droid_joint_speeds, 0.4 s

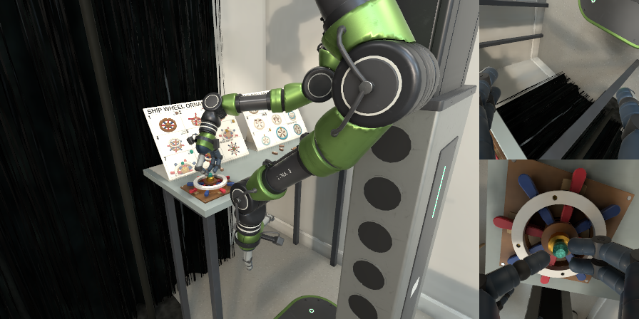R joints -34 15 70 38 -77 97, 448 105 856, 2 -2 -100, 36 -93 3, 18, tips 0 -18 129, 12 17 131, -12 17 131. L joints 2 -40 91 1 -43 -72, 177 138 738, 34 -60 -72, -17 71 -68, 126, tips 0 75 145, 12 -74 147, -12 -74 147. Torso joints 761. Base. Camera -269 586 1225, 71 -62 -35, -67 -74 -4

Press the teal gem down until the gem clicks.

[0.02, 0.00, 0.01, 0.04, -0.02, -0.01, 0.86, 0.000, 0.000, 0.000, 0.000, 0.000, 0.000, 0.000, 0.000, 0.000, 0.00, 0.00, 0.00, 0.00, 0.00, 0.00, 0.00, 0.000, 0.000, 0.000, 0.000, 0.000, 0.000, 0.000, 0.000, 0.000, 0.000, 0.000, 0.000, 0.000]
